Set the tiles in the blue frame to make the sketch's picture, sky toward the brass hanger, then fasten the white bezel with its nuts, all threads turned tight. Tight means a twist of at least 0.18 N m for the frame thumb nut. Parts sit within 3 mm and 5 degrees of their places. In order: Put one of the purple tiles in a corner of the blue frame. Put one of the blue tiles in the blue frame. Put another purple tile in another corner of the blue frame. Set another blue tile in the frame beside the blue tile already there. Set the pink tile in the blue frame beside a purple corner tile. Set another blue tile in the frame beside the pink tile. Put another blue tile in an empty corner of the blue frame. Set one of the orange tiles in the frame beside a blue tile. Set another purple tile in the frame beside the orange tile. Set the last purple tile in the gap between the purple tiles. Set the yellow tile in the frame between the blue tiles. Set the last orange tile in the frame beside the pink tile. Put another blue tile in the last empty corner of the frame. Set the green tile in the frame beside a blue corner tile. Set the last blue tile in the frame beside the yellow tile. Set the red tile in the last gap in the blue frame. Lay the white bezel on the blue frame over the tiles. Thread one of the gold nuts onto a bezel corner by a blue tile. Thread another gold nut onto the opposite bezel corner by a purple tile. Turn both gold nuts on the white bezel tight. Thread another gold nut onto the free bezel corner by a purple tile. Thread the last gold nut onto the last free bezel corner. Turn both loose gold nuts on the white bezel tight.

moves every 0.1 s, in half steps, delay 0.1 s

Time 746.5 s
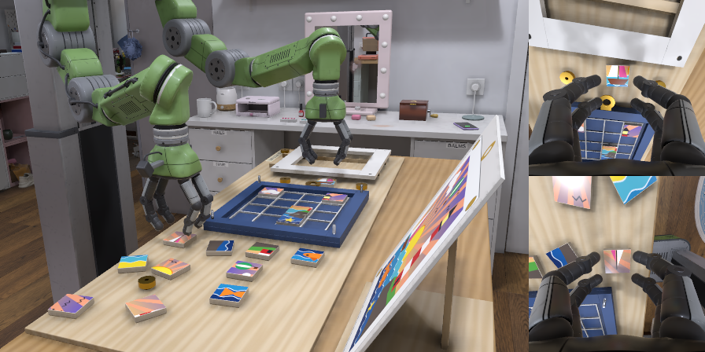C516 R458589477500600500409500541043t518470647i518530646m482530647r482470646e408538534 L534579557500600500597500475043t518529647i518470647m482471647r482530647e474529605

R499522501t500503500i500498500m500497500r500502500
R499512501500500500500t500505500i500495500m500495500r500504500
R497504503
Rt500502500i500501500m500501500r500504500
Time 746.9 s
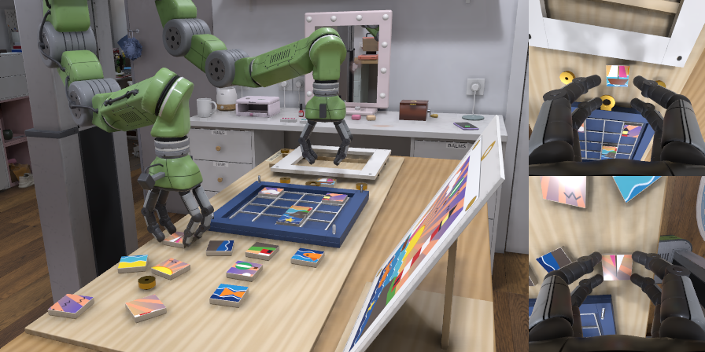C516 R458592477500600500409500541038t518473647i518527647m482527647r482472646e408539534 L534579557500600500597500475043t518529647i518470647m482471647r482530647e474529605

Rt500501500i500499500m500499500r500500501
Rt500507498i500491498m500491498r500509498
Rr500508498
Rm500490498r500508498
Rt500505499i500492498m500491498r500507498
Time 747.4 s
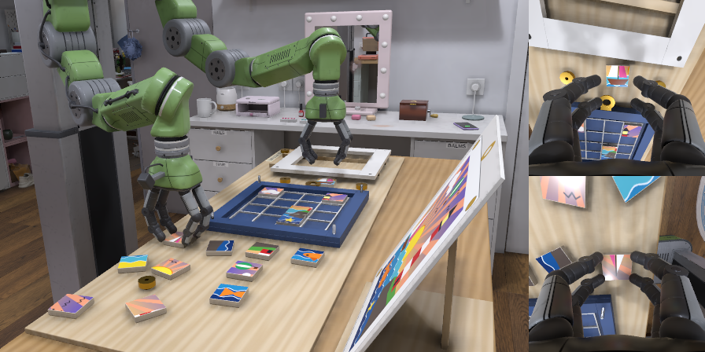C516 R458592477500600500409500541030t518478645i518524646m482523646r482476646e407539535 L534579557500600500597500475043t518529647i518470647m482471647r482530647e474529605

R499496501t500504499i500492498m500491498r500508498
R501488501t500505499i500491498m500490498r500510498
R501472501t500506498i500489497m500489497r500511497
R501460504t500507498i500488496m500488496r500513496
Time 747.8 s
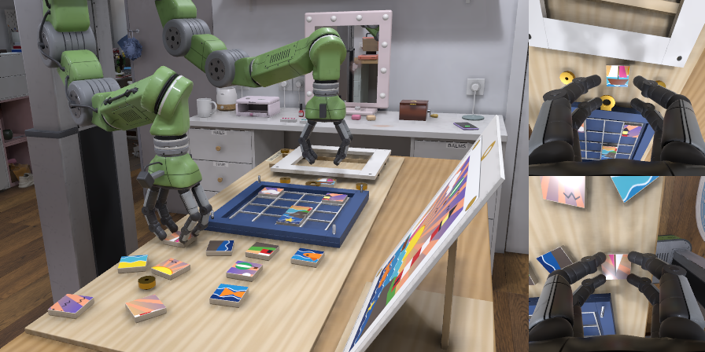C516 R458590477500600500409500541028t518478646i518523646m482522646r482475646e408538534 L534579557500600500597500475043t518529647i518470647m482471647r482530647e474529605

R507458515t500508498i500487496m500487496r500514496
R522462529500498500500t500509497i500486495m500485495r500516495
R545466555t500510497i500484495m500484495r500517495
R565470574500498500500t500511496i500483494m500483494r500519494
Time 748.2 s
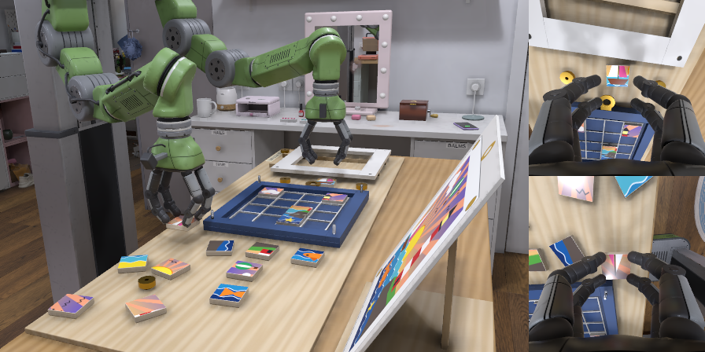C516 R461582481500600500408500540028t518478646i518522646m482522646r482475646e409535535 L534579557500600500597500475043t518529647i518470647m482471647r482530647e474529605

R575480587500496500500t500512496i500482494m500481493r500520493
R579492594t500513495i500481493m500480492r500521492
R580500595t500514495i500479492m500479492r500522492
R580504595501498499500i500478491m500478491r500524491
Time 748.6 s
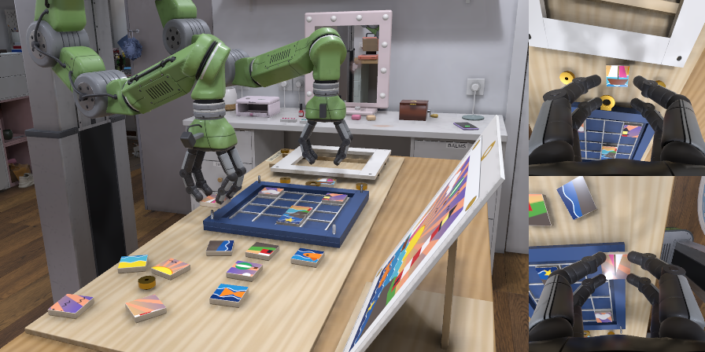C516 R477579499499600499408500539028t518478646i518522646m482522646r482475646e414535537 L534579557500600500597500475043t518529647i518470647m482471647r482530647e474529605

R576514591501496499500t500516494i500477491m500476490r500525490
R569522584
R552522564501498499500
R534514542
